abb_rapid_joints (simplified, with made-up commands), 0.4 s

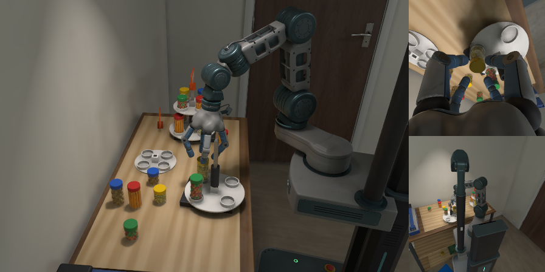R joints 36 -71 1 123 -6 46 -68, 458 120 143, 9 15 -98, -31 94 12, 55, tips 0 -37 158, 37 0 157, 0 37 157, -37 0 157. Torso joints 579. Base. Camera 200 1084 806, 22 -83 -51, -96 -26 2
MoveAbsJ [35.6,-70.6,1.1,123.3,-6.0,46.0,-67.8], v10, fine, tool0;
g_MoveTo 55.0;
Set_thumb [0.0,-37.1,157.6];
Set_index [36.5,0.0,157.3];
Set_middle [0.0,36.9,157.2];
Set_ring [-36.9,0.0,157.4];
Set_torso [579.4];
Set_base [0.0,0.0,0.0];

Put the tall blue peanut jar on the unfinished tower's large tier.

MoveAbsJ [29.8,-64.6,6.1,109.3,-5.6,56.5,-71.9], v150, fine, tool0;
g_MoveTo 55.2;
Set_thumb [0.0,-37.6,157.5];
Set_index [36.7,0.0,157.2];
Set_ring [-37.2,0.0,157.2];
Set_base [0.1,0.0,0.0];
